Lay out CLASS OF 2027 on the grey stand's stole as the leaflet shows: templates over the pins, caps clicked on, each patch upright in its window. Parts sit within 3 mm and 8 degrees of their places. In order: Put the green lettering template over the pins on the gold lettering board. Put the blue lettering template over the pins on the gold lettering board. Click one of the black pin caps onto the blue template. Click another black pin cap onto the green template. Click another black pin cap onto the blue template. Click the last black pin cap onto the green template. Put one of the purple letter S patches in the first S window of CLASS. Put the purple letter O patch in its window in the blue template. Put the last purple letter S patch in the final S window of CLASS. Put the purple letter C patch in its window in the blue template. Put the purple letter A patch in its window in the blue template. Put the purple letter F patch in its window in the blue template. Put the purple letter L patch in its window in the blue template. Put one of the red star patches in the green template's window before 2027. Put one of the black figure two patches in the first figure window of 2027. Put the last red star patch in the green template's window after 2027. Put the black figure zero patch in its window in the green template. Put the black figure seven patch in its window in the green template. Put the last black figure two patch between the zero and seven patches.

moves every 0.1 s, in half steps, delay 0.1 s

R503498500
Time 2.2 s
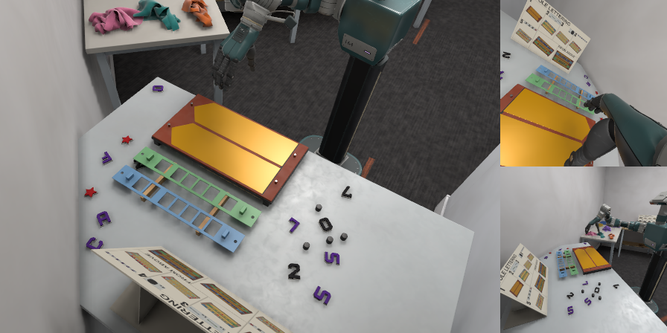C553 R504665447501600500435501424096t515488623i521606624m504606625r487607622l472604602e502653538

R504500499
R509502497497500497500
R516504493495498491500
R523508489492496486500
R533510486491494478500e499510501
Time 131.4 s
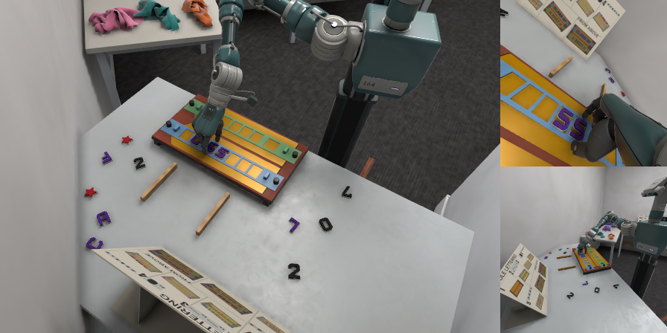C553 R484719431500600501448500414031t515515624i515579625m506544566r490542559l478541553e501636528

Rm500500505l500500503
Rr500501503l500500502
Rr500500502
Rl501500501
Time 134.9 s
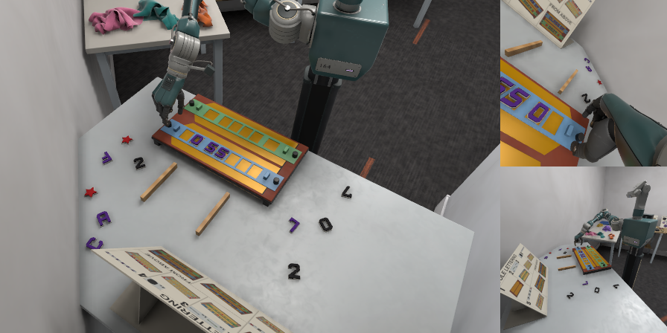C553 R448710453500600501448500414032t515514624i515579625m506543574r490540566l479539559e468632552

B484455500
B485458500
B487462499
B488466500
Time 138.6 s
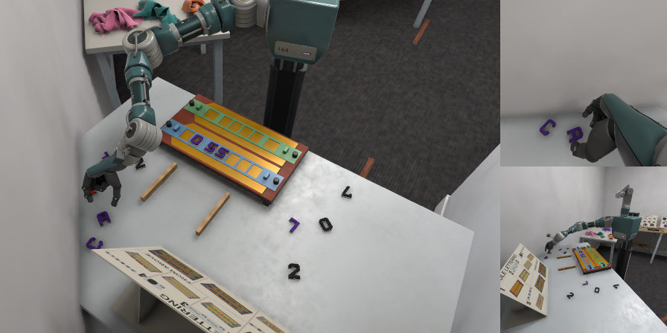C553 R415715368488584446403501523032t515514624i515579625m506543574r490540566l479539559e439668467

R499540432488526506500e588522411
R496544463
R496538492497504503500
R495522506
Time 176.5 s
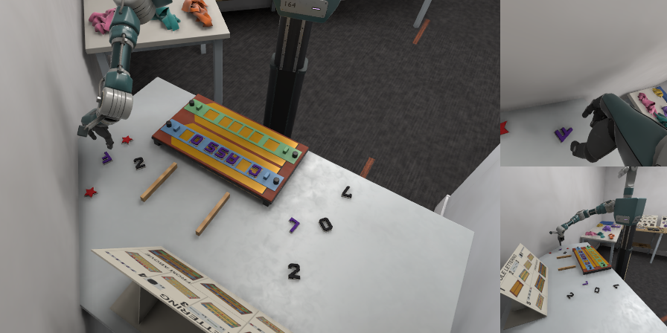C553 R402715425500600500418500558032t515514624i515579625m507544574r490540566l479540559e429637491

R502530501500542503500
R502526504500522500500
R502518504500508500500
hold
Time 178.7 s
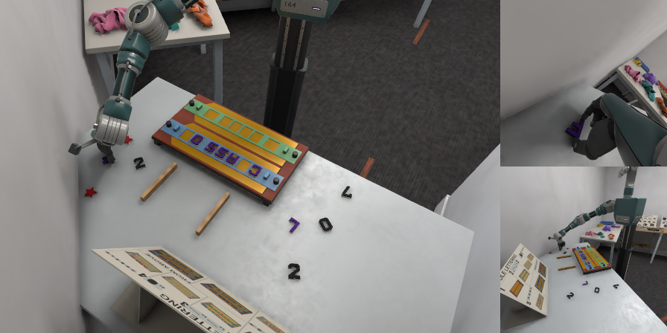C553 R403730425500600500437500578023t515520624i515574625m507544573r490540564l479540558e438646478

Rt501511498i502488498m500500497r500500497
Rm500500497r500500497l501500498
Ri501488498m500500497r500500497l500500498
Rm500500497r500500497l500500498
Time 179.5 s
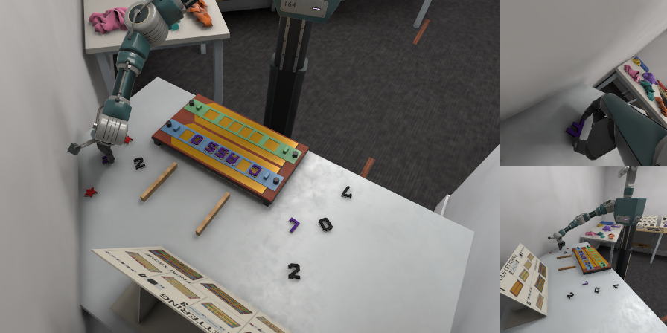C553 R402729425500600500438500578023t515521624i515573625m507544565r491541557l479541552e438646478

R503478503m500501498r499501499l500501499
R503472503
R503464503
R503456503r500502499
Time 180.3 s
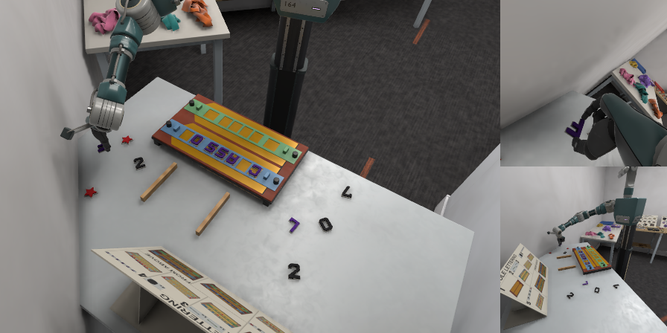C553 R403714425500600500438500578023t515521624i515573625m507545563r490543556l478542551e433640483

R509450502500480500500
R510450503500462500500
R513452503501442498500
R517454501501428498500
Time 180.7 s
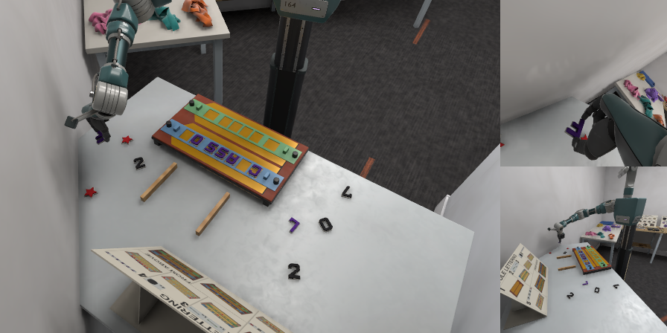C553 R405703425500600500419500558023t515521624i515573625m507545563r490543556l478542551e428633491

R521454499502424501500
R526456500502424501500
R532460502503424500500
R537466502501424498500
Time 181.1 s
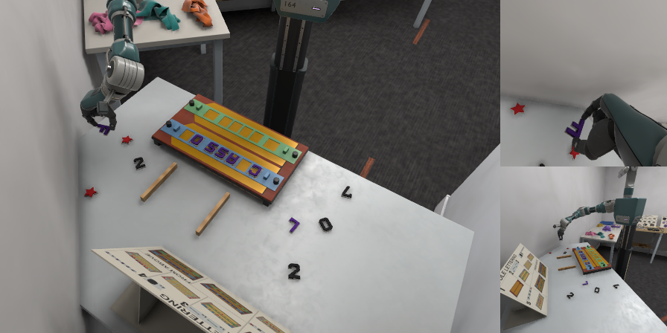C553 R409693425500600502400499505023t515521624i515573625m507545563r490543556l478542551e423626504

R543472501500424500500
R546480501502424501500
R548486501502424501500
R551492500500424500500
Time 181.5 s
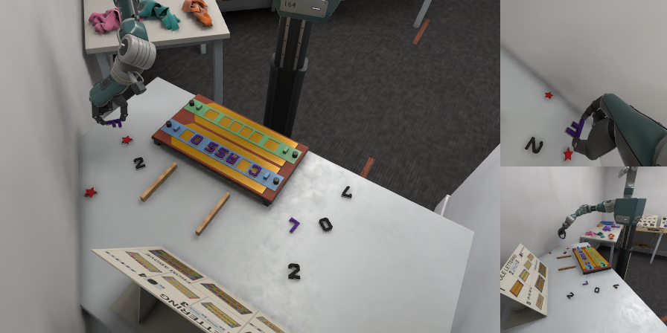C553 R418689425498600503413499451023t515521624i515573625m507545563r490543556l478542551e421620515

R551498500500424500500
R550504502502426501500
R550504502502426501500
R550506505500424500500
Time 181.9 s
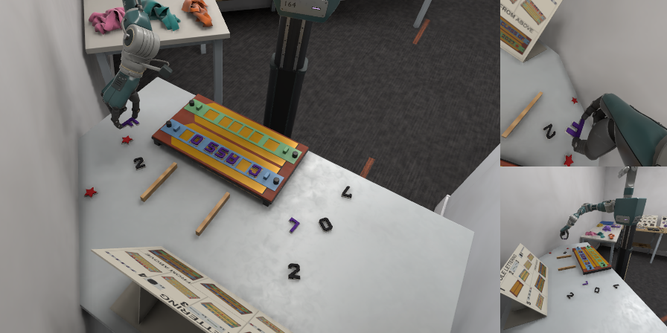C553 R427689425496600502447500415023t515521624i515573625m507545563r490543556l478542551e421617521

R551506508500424500500
R549506509500424500500
R549506509500424500500
R546506509499426502500
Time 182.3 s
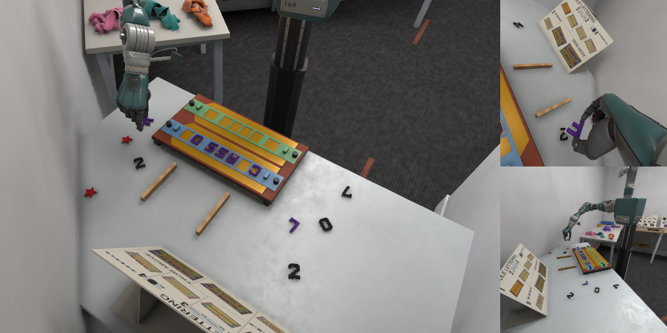C553 R439691426494600500508500400023t515521624i515573625m507545563r490543556l478542551e422615526

R547506512499426502500
R546506517500426500500
R546506519500426500500
R545508524500424500500
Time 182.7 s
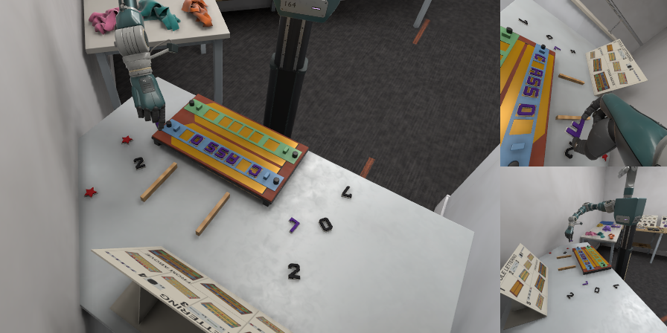C553 R448692429494600496559500419023t515521624i515573625m507545563r490543556l478542551e421616525

R543508527499422502500
R541508528499422502500e497510475
R539508532500424500500e498506467
R538506533500424500500e501512464
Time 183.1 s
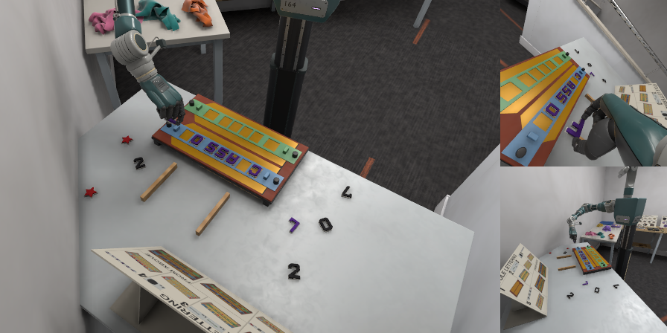C553 R457694435497600492593500463023t515521624i515573625m507545563r490543556l478542551e421618519

R536508535499422502500
R533516535499422502500
R528524528500424500500
R522532520500424500500
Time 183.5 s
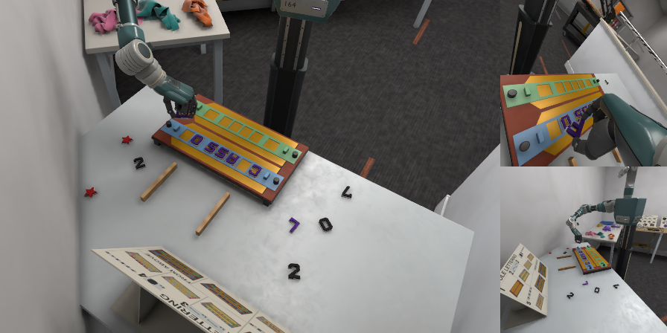C553 R464697441502600491598500519023t515521624i515573625m507545563r490543556l478542551e422622511

R514540511499424502500
R506546505499424502500
R503548503500424500500
R502546501500432500500e520526441
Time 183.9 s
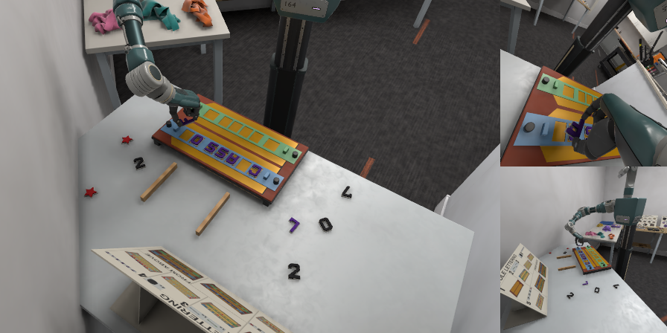C553 R465706443507599492577500564023t515521624i515573625m507545563r490543556l478542551e424628502

R502544501500450500500
R502536501500468503500
R503528503
R502516501
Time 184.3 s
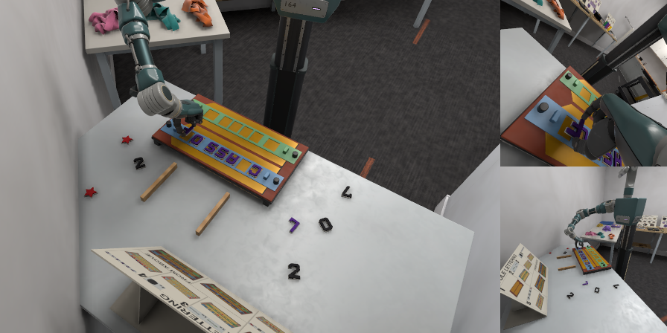C553 R465715443509599495552500586023t515521624i515573625m507545563r490543556l478542551e428634491

hold
hold
hold
R500506503500498500500
R499514504500496500500
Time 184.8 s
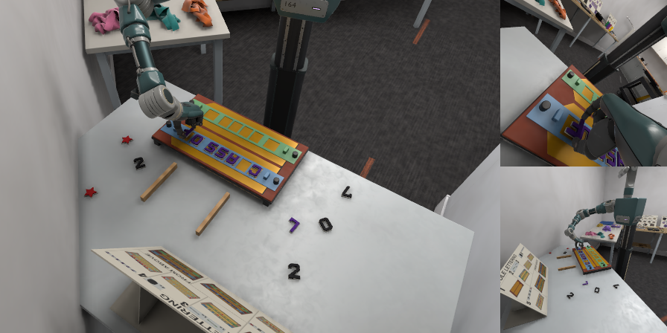C553 R465716443509599495551500586023t515521624i515573625m507545563r490543556l478542551e428634491

R499518504
R502514501
R504508501
hold
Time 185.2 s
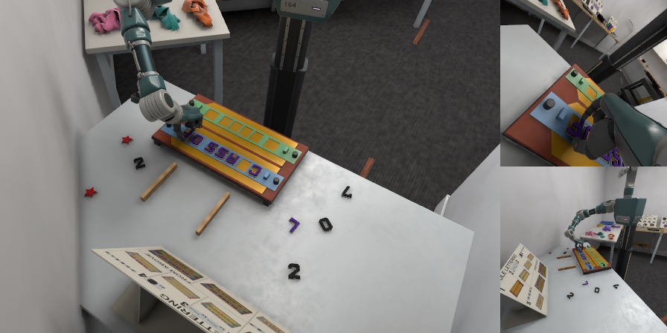C553 R465720443509599495550500586023t515521624i515573625m507545563r490543556l478542551e429636490

hold
R502498501t500511498
Rt499508499i501491499
Rt500503500i500497500
Rt501500500i500501500
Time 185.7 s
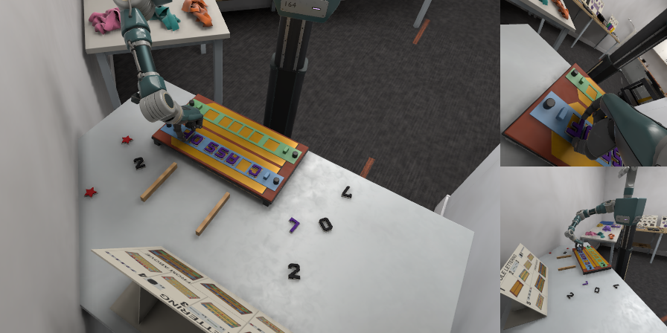C553 R465720443509599495550500586024t514520624i515573625m507545563r490543556l478542551e429636490

Rt501499500i500501500
Rt500498500i500502500
Rt500498500i500502500
Rt500496500i500504500m500499502r500499501l500499501
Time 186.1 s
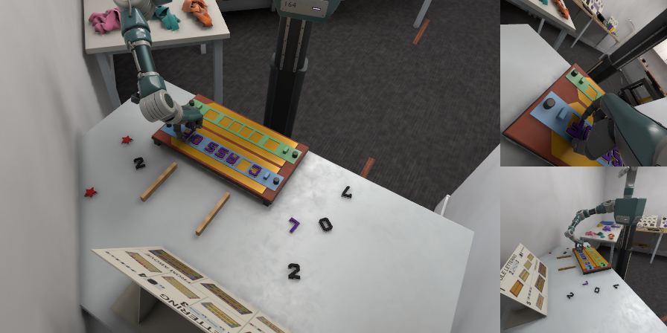C553 R465720443509599495550500586027t515518625i515575626m507545563r490543556l478542551e429636490

Rt500496500m500499505r500499502l500499504
Rm500498507r500498506l500499503
Rm500499507r500499504l501499506
Rm500500506r500497504l501499504
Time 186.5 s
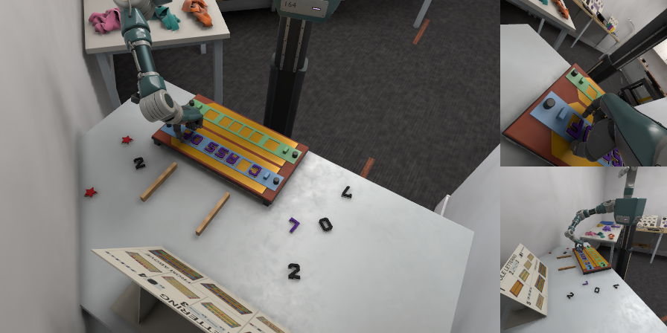C553 R465720443509599495550500586031t515515625i515579626m507543569r490541560l478540555e429636490

Rr500498503l501499504
Rr500499503
Rl500500501
hold
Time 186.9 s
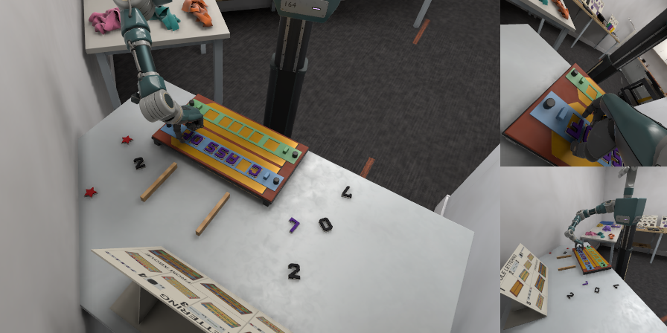C553 R465720443509599495550500586032t515514625i515579626m507543574r490539565l479539559e429636490

R503498503r500501501
R503490503
R502480501r500501501
R502470501
R503466503
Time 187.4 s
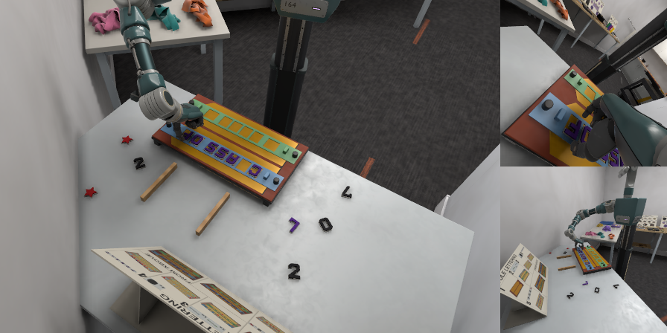C553 R465717443509599495550500586032t515514625i515579626m507543574r490540566l479539559e428635491

R503464503
R503466503
R502478501
hold
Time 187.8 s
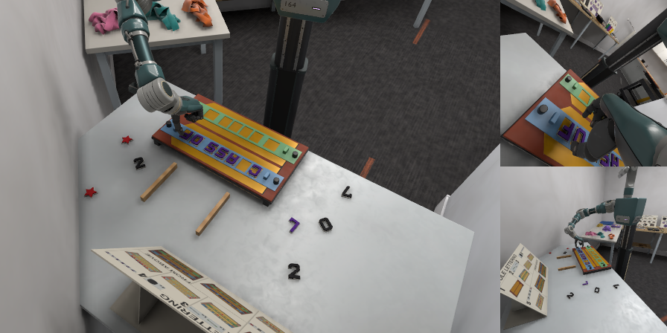C553 R465710443509599495550500586032t515514625i515579626m507543574r490540566l479539559e427632493

hold
hold
B500501500
B503509500
B508523501
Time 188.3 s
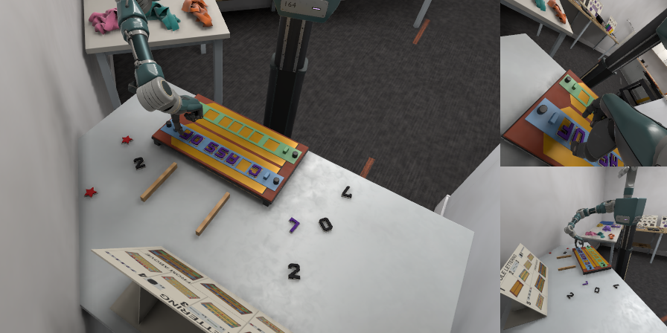C553 R465710443509599495550500586032t515514625i515579626m507543574r490540566l479539559e427632493

B512538501
B515547502
B516550502
B515545502
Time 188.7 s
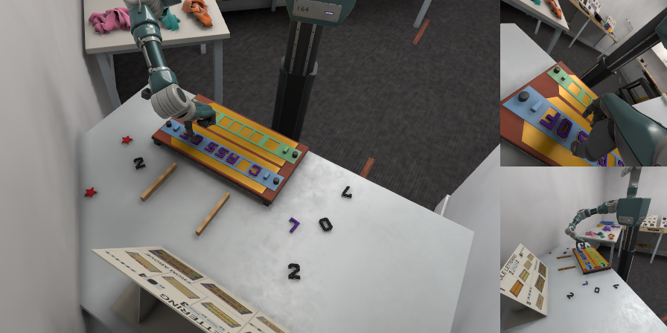C553 R481710434509599495550500587032t515514625i515579626m507543574r490540566l479539559e445632481

B511534501
B505517500
hold
hold
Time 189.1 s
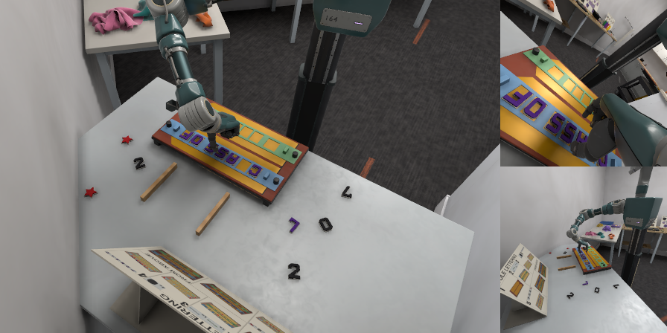C553 R493710427509600495550500587032t515514625i515579626m507543574r490540566l479539559e454632477

hold
hold
hold
hold
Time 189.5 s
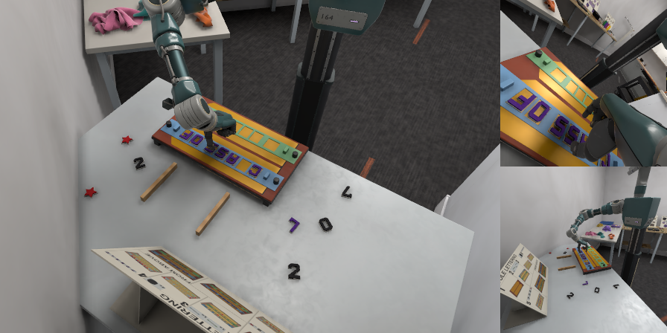C553 R491710428509599495550500587032t515514625i515579626m507543574r490540566l479539559e453632477

hold
hold
hold
R504498501e503516505
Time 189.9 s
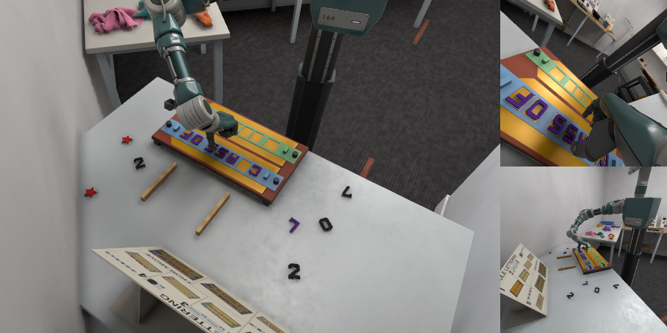C553 R492710428509599495550500587032t515514625i515579626m507543574r490540566l479539559e453632477

Re505528509
Re507534511
Re507534514
Re508534512
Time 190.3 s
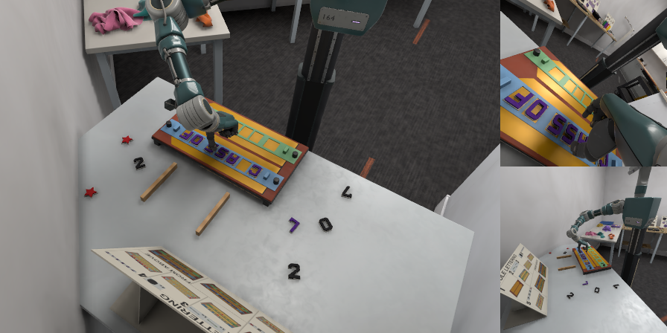C553 R492710428509599495550500587032t515514625i515579626m507543574r490540566l479539559e454637479

Re510534513
Re512536510
R502500501e512534510
Re508522506
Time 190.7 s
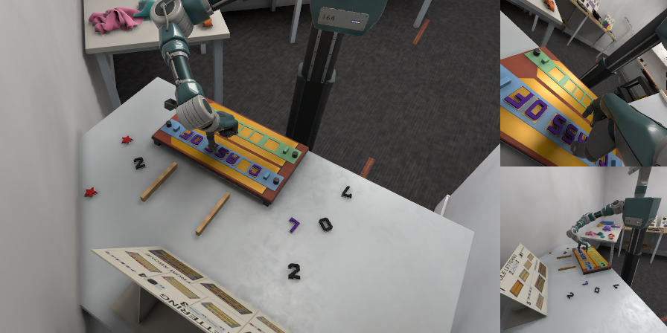C553 R492710428509599495550500587032t515514625i515579626m507543574r490540566l479539559e457646482

hold
hold
hold
R509498495500512500500
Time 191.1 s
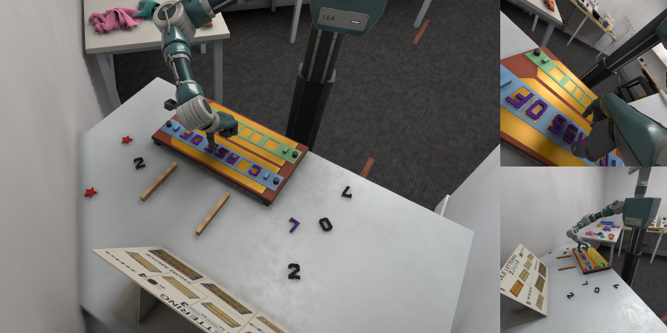C553 R492710428509599495550500587032t515514625i515579626m507543574r490540566l479539559e457647482

R520498485500528500500
R532500474502548501500
R541500463500566503500
R546498457500574503500
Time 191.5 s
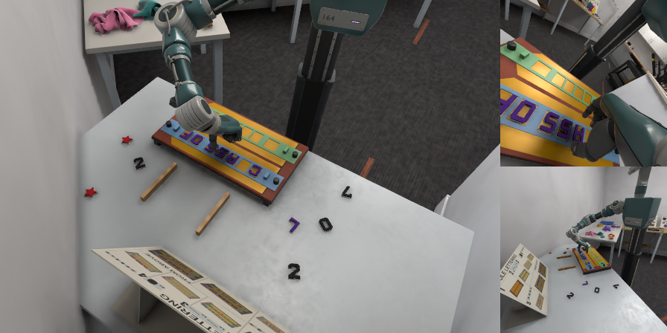C553 R497710422506600493576500566032t515514625i515579626m507543574r490540566l479539559e458649483

R550498455500576500500m499500501
R551498454500576500500
R549498453500576500500
R551498451500574500500
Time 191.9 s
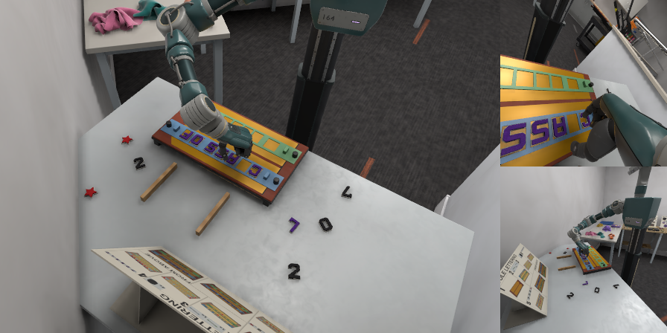C553 R507710412501600493599500515032t515514625i515579626m506543574r490540566l479539559e459652484

R551498451500574500500
R552498452501576498500
R551500454500576497500
R551500454498576499500
